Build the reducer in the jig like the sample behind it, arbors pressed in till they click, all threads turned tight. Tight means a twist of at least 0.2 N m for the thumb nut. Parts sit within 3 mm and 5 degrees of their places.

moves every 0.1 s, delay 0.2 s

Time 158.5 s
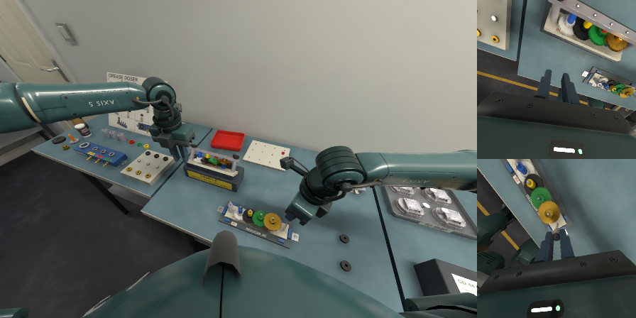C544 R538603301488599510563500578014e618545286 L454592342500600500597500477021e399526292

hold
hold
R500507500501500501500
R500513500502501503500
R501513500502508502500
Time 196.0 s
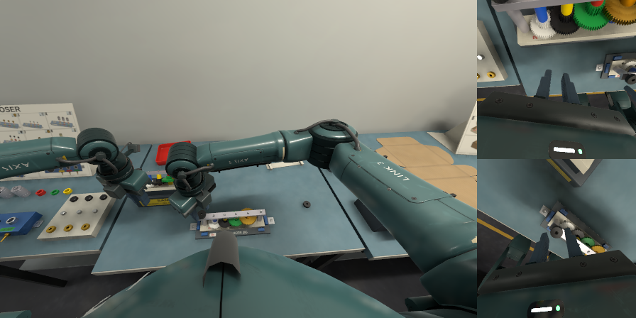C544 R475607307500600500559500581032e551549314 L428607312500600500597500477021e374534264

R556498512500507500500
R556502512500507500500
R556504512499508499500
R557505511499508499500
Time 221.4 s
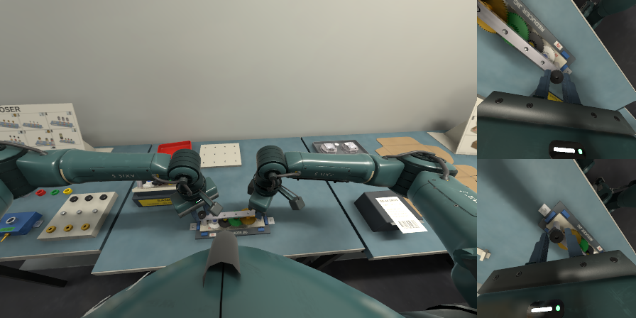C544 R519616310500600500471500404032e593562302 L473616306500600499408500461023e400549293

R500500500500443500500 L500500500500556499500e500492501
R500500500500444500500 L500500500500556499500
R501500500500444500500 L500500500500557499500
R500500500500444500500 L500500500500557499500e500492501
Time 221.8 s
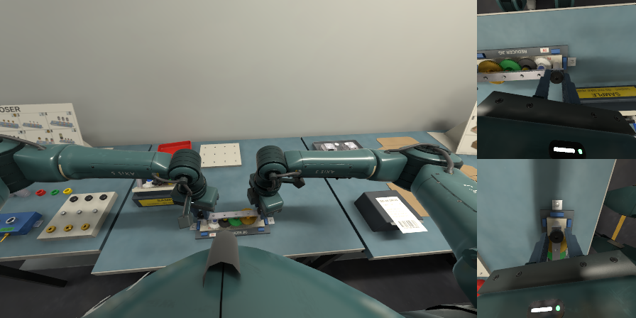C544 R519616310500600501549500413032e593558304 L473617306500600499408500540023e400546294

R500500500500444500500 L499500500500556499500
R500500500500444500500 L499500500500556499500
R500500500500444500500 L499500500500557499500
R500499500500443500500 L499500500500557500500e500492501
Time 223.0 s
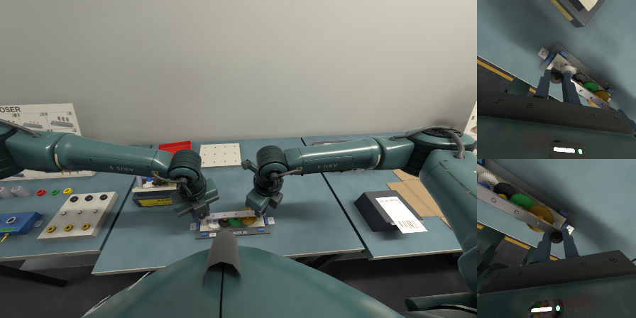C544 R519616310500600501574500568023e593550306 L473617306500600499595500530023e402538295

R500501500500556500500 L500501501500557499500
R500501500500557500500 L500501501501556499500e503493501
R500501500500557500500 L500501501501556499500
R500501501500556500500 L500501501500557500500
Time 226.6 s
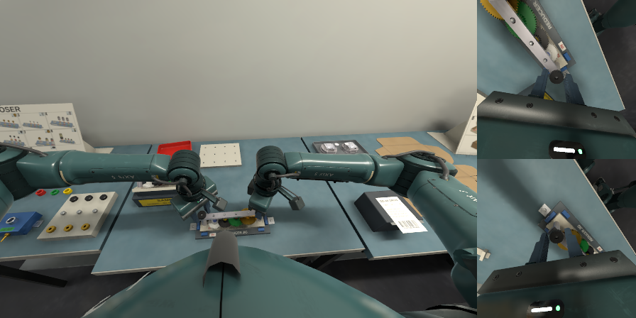C544 R519616310501600500472501404032e593562302 L473617306501600500447500415032e399551292

R500500500500444500500 L500500500500490500500
R500500500500444500500 L500501500500520500500
R501500500499444500500 L500501500500544500500
R500500500499444500500e500488503 L500501500501555500500e501491503
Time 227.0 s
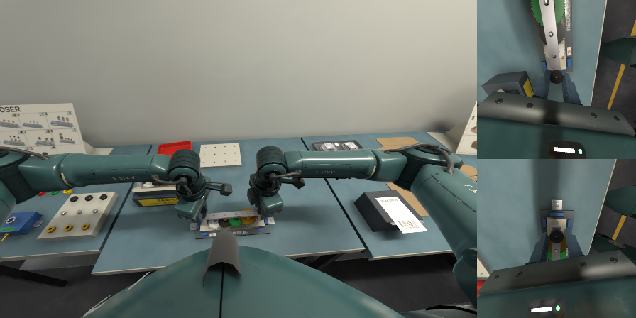C544 R519616310500600501549500413032e593558304 L473617306501600499463500407023e399552292

R500500500500444500500 L500501500501557500500
R500500500500443500500 L500501500500557500500
R500500500500443500500 L500501500500556500500
R500500500500444500500 L500501500500556499500e501490502
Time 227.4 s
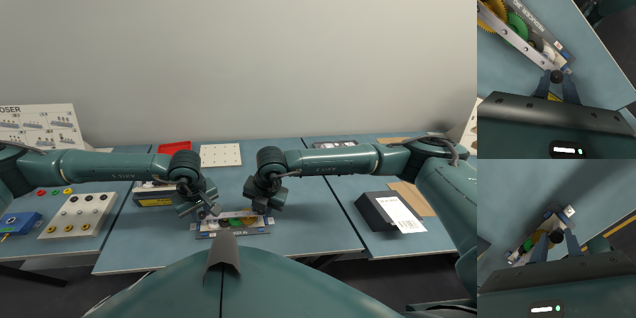C544 R519616310500600500597500475032e593554305 L473617306500600499408500461023e400549293

R500500500500444500500 L500501500500557499500
R500500500500444500500 L500501500500557499500
R500500501500447500500 L499501500500553499500
R500500500500466500500 L499501500500534499500
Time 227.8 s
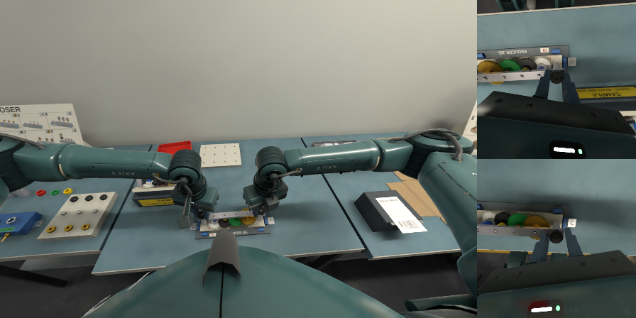C544 R519616310500600500585500553032e593551306 L473617306500600499408501540023e400545294

R500500500500487500500
L499501500500502500500
hold
R500500500500500500468 L499501500500503500500
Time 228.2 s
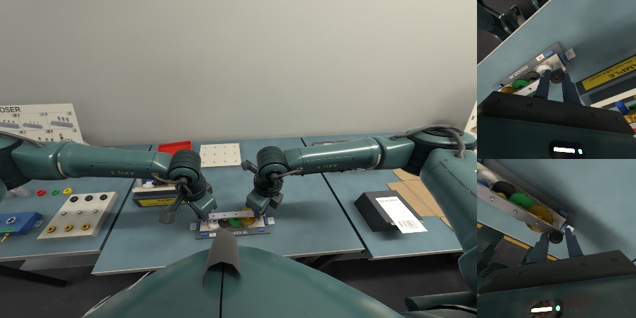C544 R519616310500600500565500576032e593550306 L473617306501600500425501566023e400545294

L499501500500522500500
R499500500500504500500 L499501500500543500500
R500500501500523500500 L499501500500554500500e500493501
R500500501500543500500 L499501500500556500500
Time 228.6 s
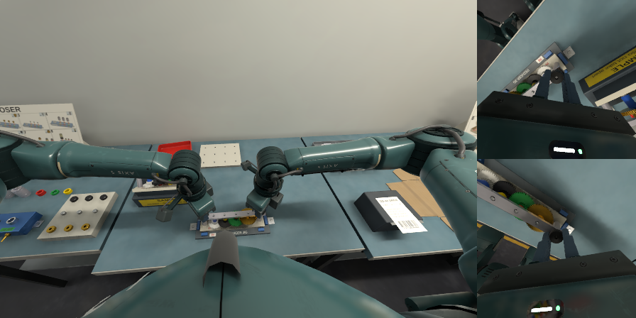C544 R519616310500600500566500575024e593550306 L473617306501600500448501586023e401544294

R500500501500554500500 L499501500500556500500
R500500501500556500500 L499501500500556500500e500493501
R500500501500556500500 L499501500500557500500
R500500501500556500500e500505499 L499501500500557500500
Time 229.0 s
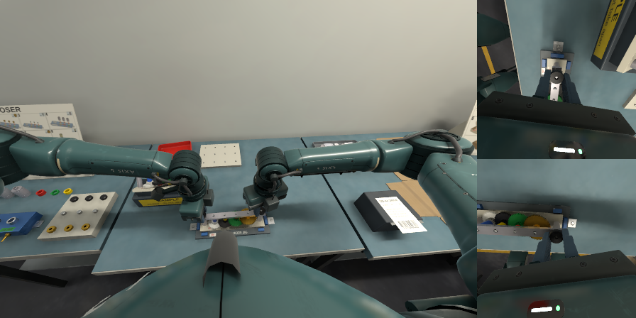C544 R519616310500600500599500516023e593553305 L473617306500600499525500597023e401541295

R500500501500557500500 L499501501500556500500
R500500501500557500500 L499501501500556499500e501493501
R500500500500556500500 L499501501500556499500
R500500500500556500500 L499501501501557500500
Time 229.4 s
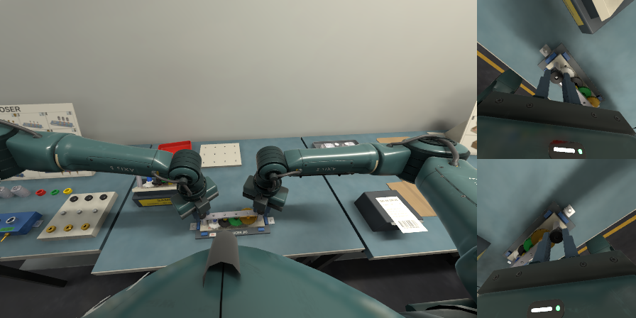C544 R519616310500600500579500439023e593555305 L473617306500600499588500548023e402538295

R500500500500556500500 L499501501501557500500
R500500500500557500500 L500501501500557500500
R500500500500557500500 L500501501500556500500e501493501
R500500500500556501500 L500501501500556499500
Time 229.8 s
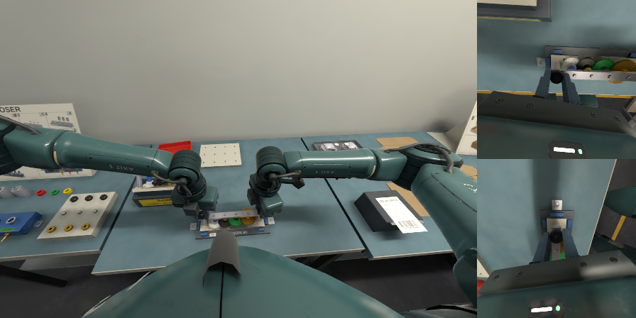C544 R519616310501600500511500401023e593560303 L473617306500600499595499469023e403536295

R500500500500556501500 L500501501500557499500
R500500500500556500500 L500501501500553499510
R500500500500556500500e499507497 L500501501500534500509
R500500500500556500500 L500501500500510500500
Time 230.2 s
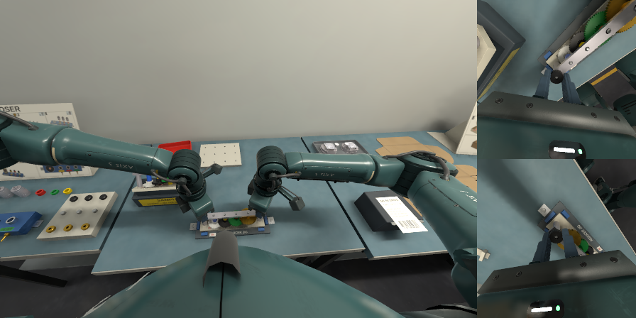C544 R519616310500600500436501423023e593564302 L472617306500600499545499411028e403534296

R500500500500557500500 L501500500500480500500
R500500500500557500500 L500500500500457500500e498502499
R499500500500556501500 L500500500500445500500
R499500500500556501500 L500500499500443500500
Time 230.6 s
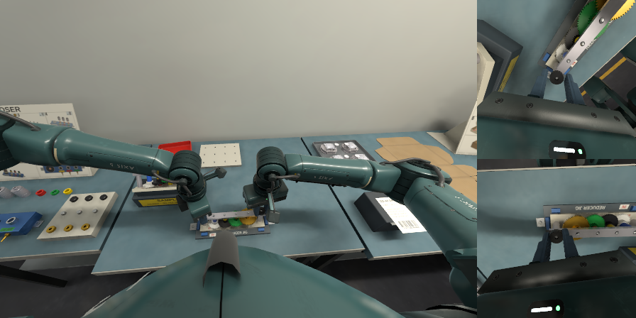C544 R519616310501600501400501493023e593568300 L473617306500600499561499421032e403534296

R499500500500556501500e499509494 L500499500500444500500
R499500500500553501510 L500500500500444500500
R499500500500534501509 L500500501500443500500
R499500500500510501500 L500501500500443500500
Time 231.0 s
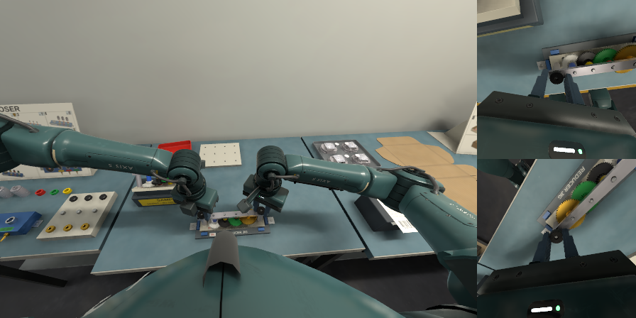C544 R519617310501600500425500566023e592573298 L473617306501600499599499489032e402537295

R499500500500480501500 L500500500500444500500e499504498
R499500500500457500500 L500500500500444500500
R500500500500445500500 L500500500500443500500
R500500500500443500500 L500500500500443500500
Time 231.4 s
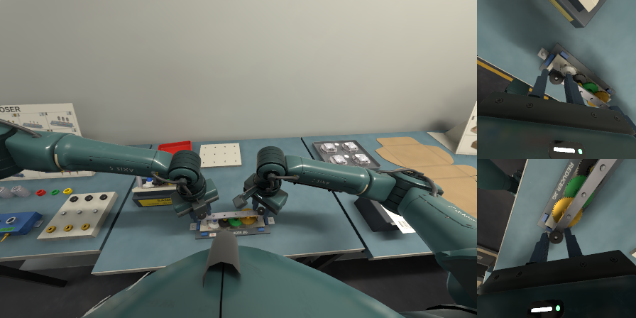C544 R519616310501600500414500551032e592572298 L473617306501600500576500565032e402539295

R501500500500444500500 L500500500500444500500
R500500500500444500500 L500500500500444500500e499504499
R500500500500444500500 L500500500500443500500
R500500500500444500500 L500500500500443500500
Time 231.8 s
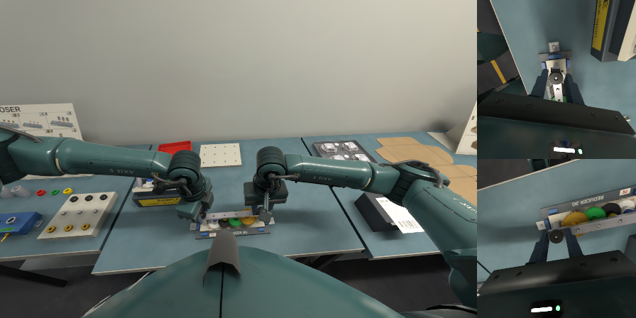C544 R519617310501600500404501473032e593567301 L473617306501600500506500600032e401542294

R500500500500444500500 L500500499499444500500
R500500500500443500500 L500500500500444500500e499505499
R500500500500443500500 L500500500500443500500
R501500500500444500500 L500500500500443500500
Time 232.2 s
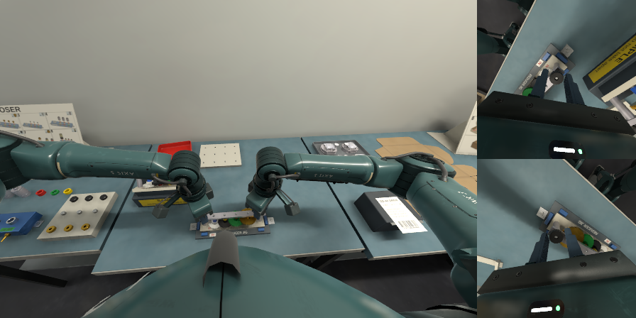C544 R519616310500600501453501412032e593563302 L473617306501600499432501573032e400544294

R501500500500444500500 L500500500500444500500
R500500500500444500500 L500500500500444500500e500505499
R500500500500444500500 L500500500499443500500
R500500500500444500500 L500500500499443500500
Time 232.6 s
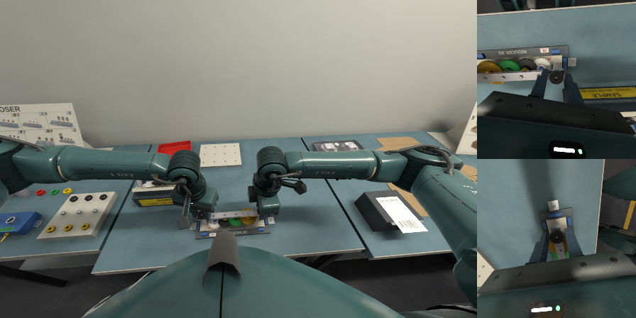C544 R519616310500600501531501405032e594559303 L473617306501600500400501501032e400547293

R500500500499444500500 L500501500500444500500
R500499500500444500500 L500500500500444501500
R500500500500443500500 L500500500500443500500e501505499
R500500500500443500500 L500500500500447500500
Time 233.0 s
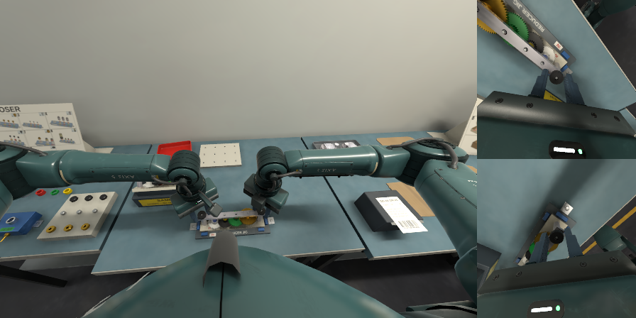C544 R519616310500600500590500456032e593555304 L473617306501600500430500428032e399551292

R500500500500444500500 L500500500500466500500
R500500500500444500500
R500500500500444500500e498489503 L500500500500498500500
R500500501500447500500
